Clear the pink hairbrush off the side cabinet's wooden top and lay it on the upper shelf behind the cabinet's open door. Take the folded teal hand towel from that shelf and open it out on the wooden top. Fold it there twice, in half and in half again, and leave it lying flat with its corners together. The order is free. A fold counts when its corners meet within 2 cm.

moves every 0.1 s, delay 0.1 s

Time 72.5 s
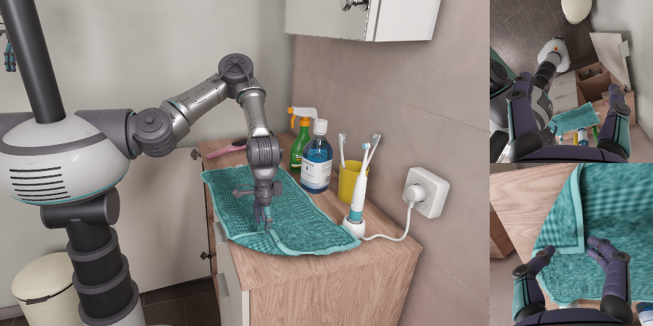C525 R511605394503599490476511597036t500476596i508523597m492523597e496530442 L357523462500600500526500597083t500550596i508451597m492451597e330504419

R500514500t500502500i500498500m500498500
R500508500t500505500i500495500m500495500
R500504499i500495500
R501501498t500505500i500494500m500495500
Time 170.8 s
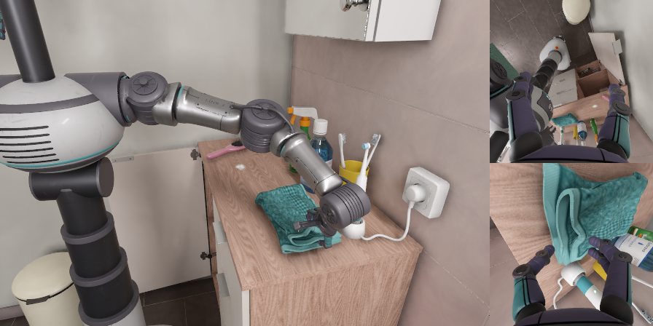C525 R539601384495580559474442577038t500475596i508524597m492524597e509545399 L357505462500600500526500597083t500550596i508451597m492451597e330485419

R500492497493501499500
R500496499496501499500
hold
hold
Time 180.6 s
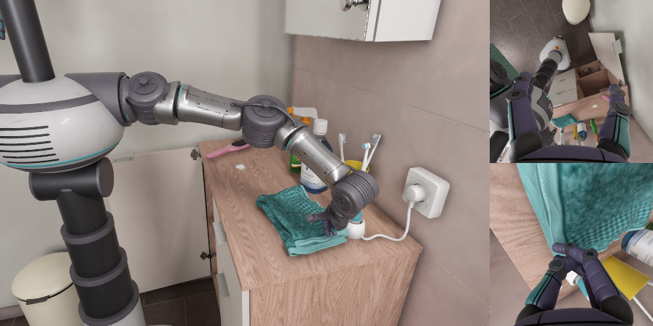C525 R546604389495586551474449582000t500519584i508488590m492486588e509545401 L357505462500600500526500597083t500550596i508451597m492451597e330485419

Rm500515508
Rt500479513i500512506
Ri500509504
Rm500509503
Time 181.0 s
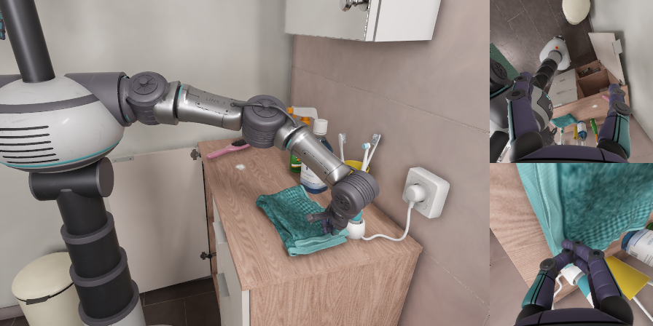C525 R546604389495586551474449582000t500507591i508496594m492495594e509545401 L357505462500600500526500597083t500550596i508451597m492451597e330485419

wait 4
Rt500491504m500506503
hold
Rt500491504
hold
hold
Rm500506503
hold
Ri500506503
hold
hold
Rt500491504
hold
hold
hold
Ri500506503
hold
Rm500507503
Rt500492503
hold
hold
Rm500506503
hold
hold
Rm500507503
hold
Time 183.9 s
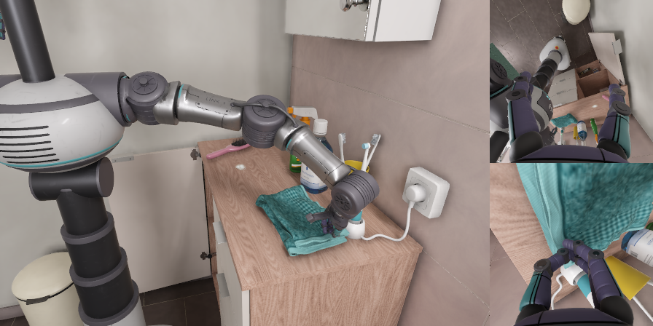C525 R546604389495586551474449582000t500503591i508496595m492496595e509545401 L357505462500600500526500597083t500550596i508451597m492451597e330485419

Ri500507503
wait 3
Rt500492503
Rm500507504
hold
Rm500508504
Ri500508504
Rt500492503m500509504
R499498500i500509504
R499495500
R496490499i500509504
R492486499499499499500t500493503m500509504
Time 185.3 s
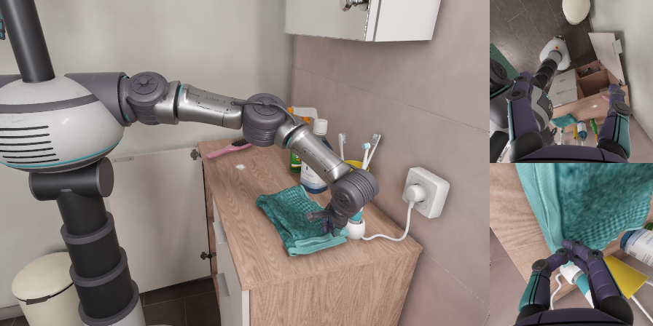C525 R546603389495586551474449582000t500503591i508495595m492495595e510544401 L357505462500600500526500597083t500550596i508451597m492451597e330485419

R488482500498497497500t500491504i500511505m500512505
R483480501496495495500t500481505i500521506m500521506
R480480502495493493500t500471504i500528505m500528505
R479481502494492493500t500468503i500532505m500532505
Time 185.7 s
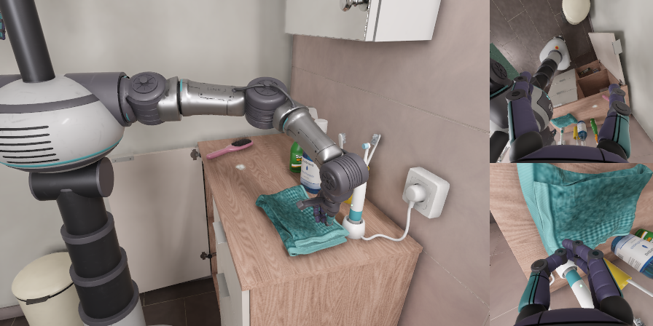C525 R540595389497588547468454583000t500497592i508501597m492501597e511537409 L357505462500600500526500597083t500550596i508451597m492451597e330485419

R481485502494493494500i500523500m500523500
R486490501496495496500t500491499i500512498m500512498
R492494501498497498500t500497501
hold
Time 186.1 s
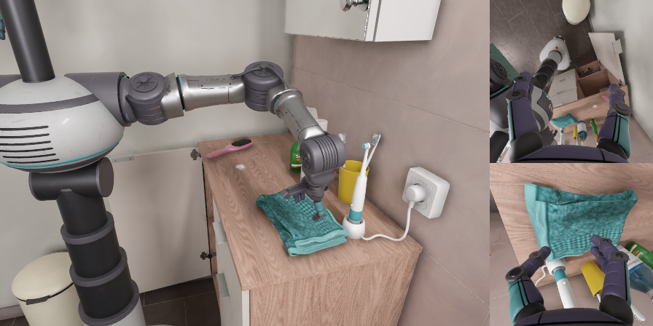C525 R533590390501591541457463582046t500470594i508528599m492528599e510530419 L357505462500600500526500597083t500550596i508451597m492451597e330485419

Ri500500499m500500499
Rt500501500
Rt500501500
R498500502m500500499
R496499508500499499500
R492499518i500500499
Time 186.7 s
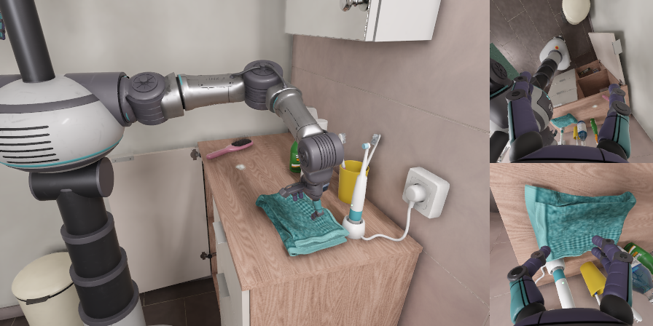C525 R532589390500591541456464582046t500471595i508528598m492528598e510530420 L357505462500600500526500597083t500550596i508451597m492451597e330485419

R487499529499498498500t500501501e492480523
R481499539499497497500m500499500
R477499547499496497500
R476499551498496497500
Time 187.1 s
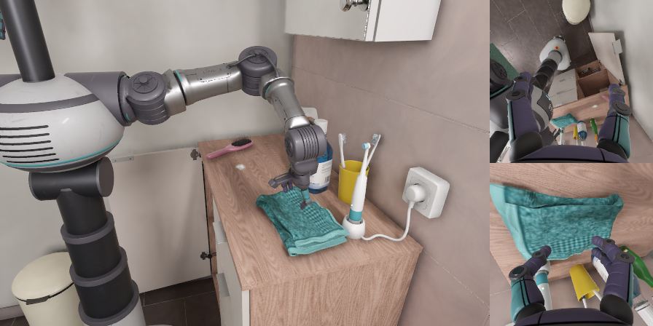C525 R527589402502592540453466581046t500471596i508528597m492528597e507522429 L357505462500600500526500597083t500550596i508451597m492451597e330485419

R475499552498496497500
R475499552499496497500
R476499552499497496500
R478500553498497496500
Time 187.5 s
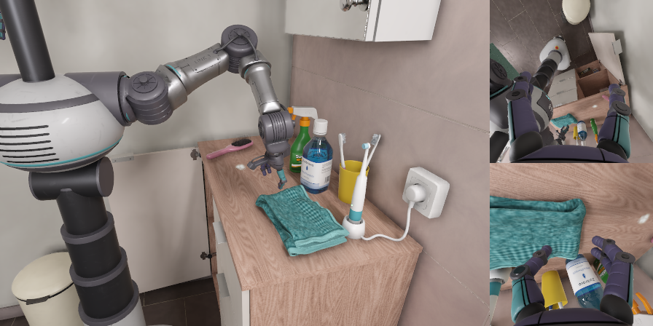C525 R517589424504592538447470579045t500472596i508528597m492528597e495513444 L357505462500600500526500597083t500550596i508451597m492451597e330485419

R479501554497497496500
R479502554497496495500e458488522
R479502554498496495500
R480502554498497495500
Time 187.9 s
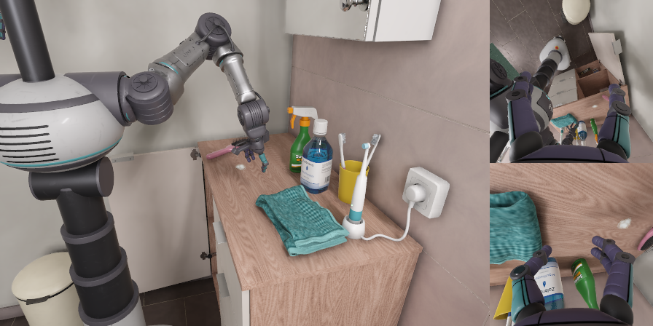C525 R507589446509593534441477577045t500472596i508528597m492528597e478506456 L357505462500600500526500597083t500550596i508451597m492451597e330485419

R480503554497497495500
R480503555497497495500
R480503554498497495500
R481504553498497496500
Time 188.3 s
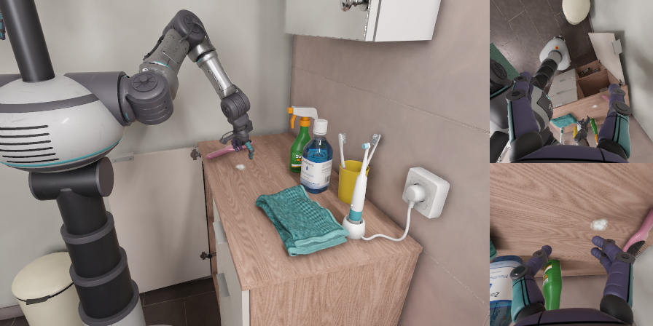C525 R499591469514594531436485575045t500472596i508528597m492528597e461505461 L357505462500600500526500597083t500550596i508451597m492451597e330485419

R482505552498498496500
R484506551498498496500e487513507
R485507550498498497500e478526512
R484508550498499497500e471535513
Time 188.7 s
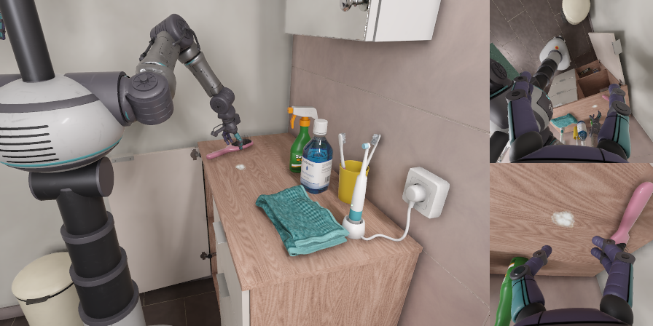C525 R491593492519594529432492573045t500472596i508528597m492528597e453508464 L357505462500600500526500597083t500550596i508451597m492451597e330485419

R484509549497499497500
R485509546498499498500
R486508542498499498500
R489506533499499498500
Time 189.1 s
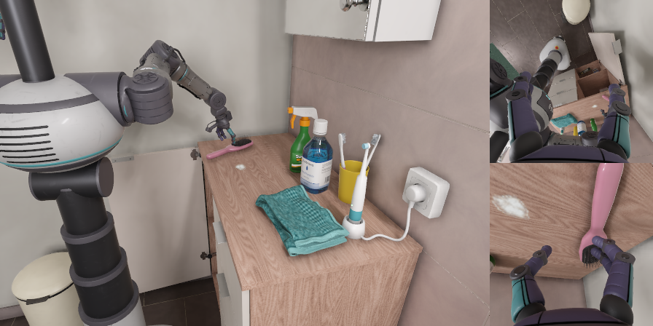C525 R485597512522594526430497572045t500472596i508528597m492528597e443525469 L357505462500600500526500597083t500550596i508451597m492451597e330485419

R492503522
R496501512500500499500
R498500505
hold
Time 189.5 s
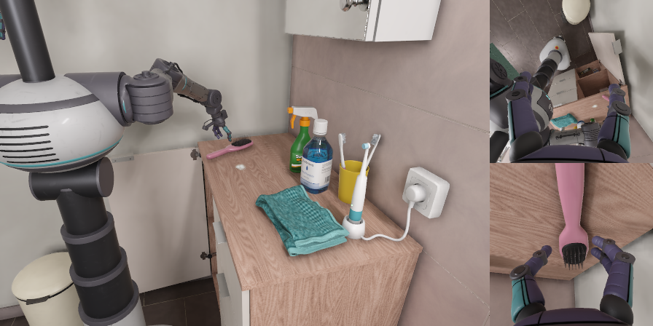C525 R481599522524594524430500571045t500472596i508528597m492528597e444534469 L357505462500600500526500597083t500550596i508451597m492451597e330485419

hold
hold
R500505500
R500511500
R500518500500501500500
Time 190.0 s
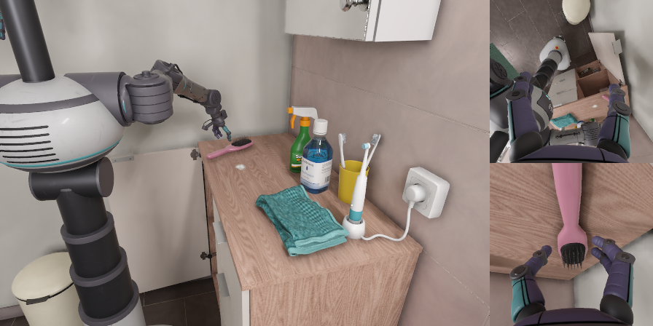C525 R481600523525594524430500571045t500472596i508528597m492528597e444537469 L357505462500600500526500597083t500550596i508451597m492451597e330485419

R500523499
R500523499
R500520500
R500514500
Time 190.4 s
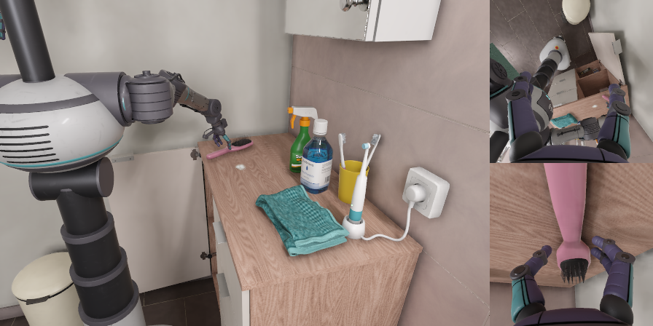C525 R481608523525594524430500572045t500472596i508528597m492528597e446542469 L357505462500600500526500597083t500550596i508451597m492451597e330485419

R500508500
R500503500
hold
R500501500500501500500
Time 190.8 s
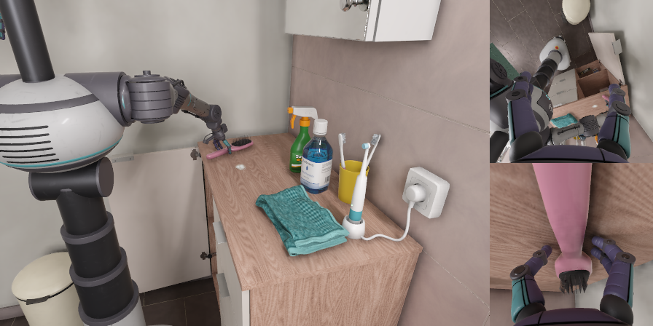C525 R481612523525594524430500572045t500472596i508528596m492528597e448546469 L357505462500600500526500597083t500550596i508451597m492451597e330485419

Rt500502500i500498501m500498500
Rt500505500i500495501m500495500
hold
R501501499t500505500i500495500m500495500
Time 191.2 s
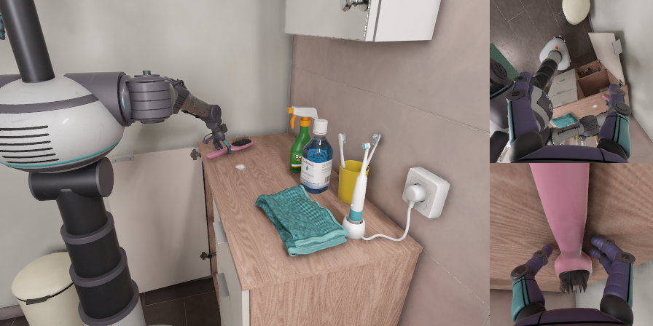C525 R481612523525594524431500572040t500474596i508527597m492525597e448546469 L357505462500600500526500597083t500550596i508451597m492451597e330485419

Rt500505500i500495500m500495500
Rt500505500m500495500
Rt500505500m500494500
Rt500505500m500494500
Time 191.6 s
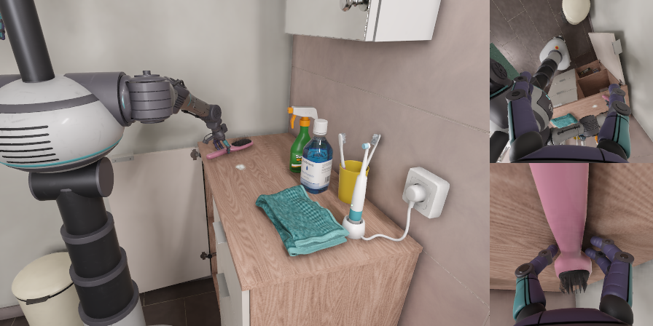C525 R481612523525594524431499572032t500480596i508527597m492519597e448546469 L357505462500600500526500597083t500550596i508451597m492451597e330485419

Rt500505500m500494500
Rt500505500m500494500
Rt500507498i500494500m500494498
Rt500520489i500482496m500483492
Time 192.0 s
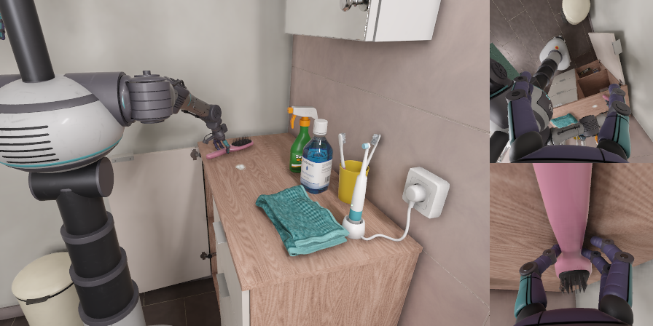C525 R481612523525594524431500572026t500484596i508527597m492515598e448546469 L357505462500600500526500597083t500550596i508451597m492451597e330485419

Rt500530479i500471491m500473485
Rt500530476i500474490m500469481
Rt500528480i500481493
Rt500526482i500482494m500469482
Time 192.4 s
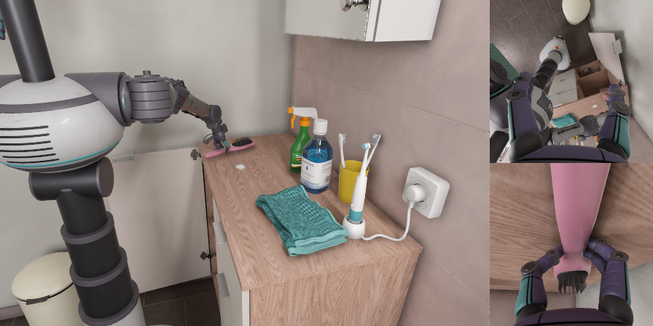C525 R481612523525594524431500572017t500489594i508518595m492516597e448546469 L357505462500600500526500597083t500550596i508451597m492451597e330485419

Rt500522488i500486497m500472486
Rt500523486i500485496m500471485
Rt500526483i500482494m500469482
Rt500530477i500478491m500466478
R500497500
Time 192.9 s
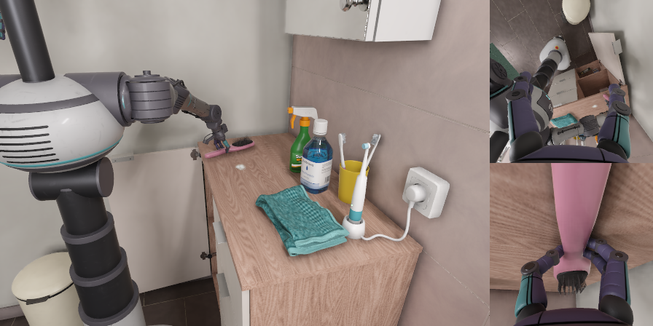C525 R481612523525594524431500572017t500488594i508518596m492516597e448546469 L357505462500600500526500597083t500550596i508451597m492451597e330485419

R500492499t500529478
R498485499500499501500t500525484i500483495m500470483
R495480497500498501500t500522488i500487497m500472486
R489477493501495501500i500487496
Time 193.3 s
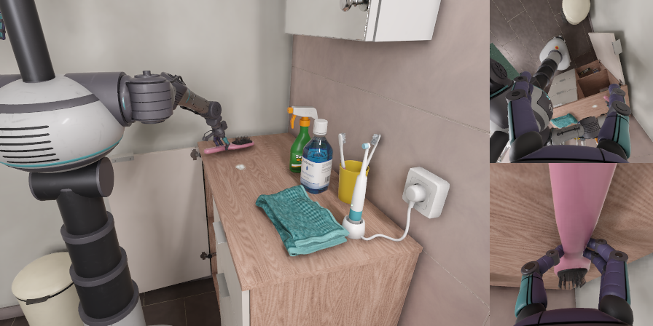C525 R480608522524594524430499572017t500489594i508518596m492516597e446543469 L357505462500600500526500597083t500550596i508451597m492451597e330485419

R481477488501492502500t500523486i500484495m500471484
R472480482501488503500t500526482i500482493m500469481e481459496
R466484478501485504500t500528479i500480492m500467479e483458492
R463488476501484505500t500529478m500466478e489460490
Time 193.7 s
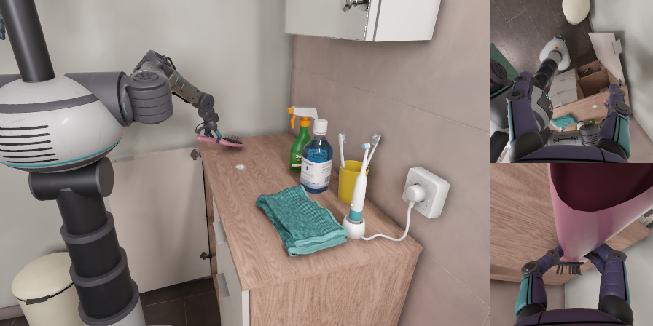C525 R471599517517594529421496561015t500489594i508516596m492515597e438529468 L357505462500600500526500597083t500550596i508451597m492451597e330485419

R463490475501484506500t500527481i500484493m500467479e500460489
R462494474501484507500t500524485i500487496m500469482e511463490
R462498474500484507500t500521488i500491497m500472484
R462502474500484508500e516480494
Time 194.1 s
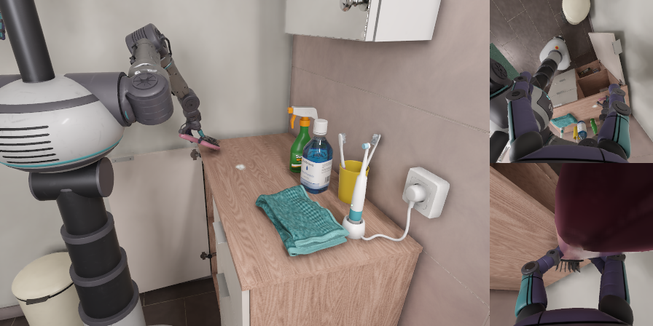C525 R455596506501595532410487541015t500489594i508516596m492516597e438512464 L357505462500600500526500597083t500550596i508451597m492451597e330485419

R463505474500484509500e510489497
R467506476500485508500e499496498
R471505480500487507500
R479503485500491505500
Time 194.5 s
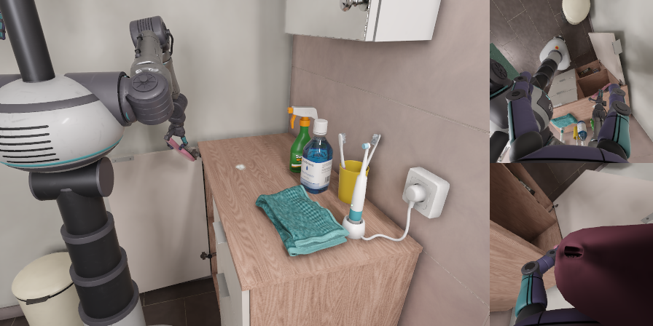C525 R439598496483594531405476521014t500489594i508513595m492516597e441506462 L357505462500600500526500597083t500550596i508451597m492451597e330485419

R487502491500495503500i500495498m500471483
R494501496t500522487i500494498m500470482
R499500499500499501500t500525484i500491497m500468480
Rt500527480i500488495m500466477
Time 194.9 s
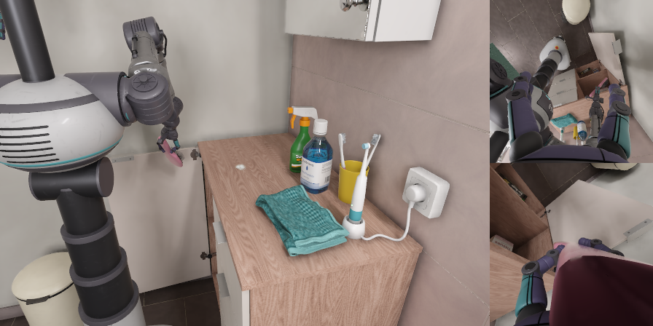C525 R434599493478593529405472515014t500489594i508513595m492516597e437507461 L357505462500600500526500597083t500550596i508451597m492451597e330485419

Rt500528479i500487495m500465476
R500500500
R500502500m500465475 L500502500
R500505500e499505499 L500505500e501505500
